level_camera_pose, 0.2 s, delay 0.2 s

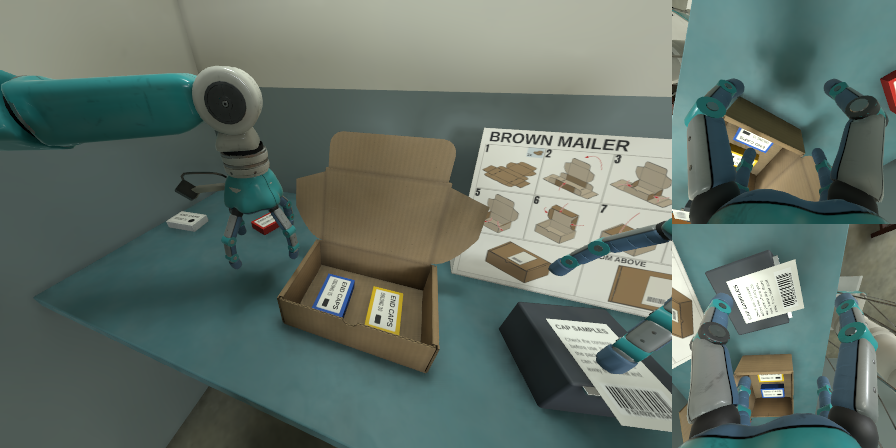R 276 179 109, -1 100 0, -92 -1 -39, 126, tips 0 -73 123, 73 0 123, 0 72 123, -72 0 123. L -122 244 304, 1 100 0, -86 1 51, 108, tips 0 61 123, 61 0 123, 0 -61 123, -61 0 123. Base. Head 21 35. Camera 1141, 0 57 82, 100 0 0
R569545277499600500408499461126t500500500i500500500m500500500r500500500 L469561326501600500414501551108t500500500i500500500m500500500r500500500 B500500500 E500500

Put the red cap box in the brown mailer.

Ri501500500m500499500 L457564349501600500402501521108m500501499r499500500
